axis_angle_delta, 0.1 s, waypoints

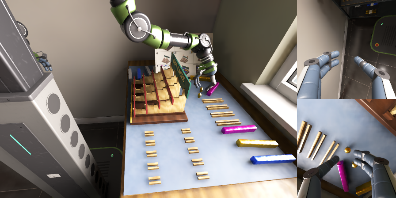R 154 -752 88, -3 -2 -100, 76 64 -4, 34, tips 0 -26 145, 12 25 147, -12 25 147. L 303 140 136, 42 -11 -90, -91 -2 -42, 36, tips 0 27 146, 12 -26 147, -12 -26 147. Base. Camera -455 -383 523, 77 -7 -64, -9 -100 1

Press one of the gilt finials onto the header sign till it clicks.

right position: 0.0 -0.1 -0.5; rotation: -0.92 0.08 0.38 0.5; gripper: 3.4; thumb: 0.0 0.0 0.0; index: 0.0 0.0 0.0; middle: 0.0 0.0 0.0
left position: 0.0 0.0 0.0; rotation: 0.56 0.64 -0.53 0.7; gripper: 3.6; thumb: 0.0 0.0 0.0; index: 0.0 0.0 0.0; middle: 0.0 0.0 0.0
base: 0.0 0.0 0.0
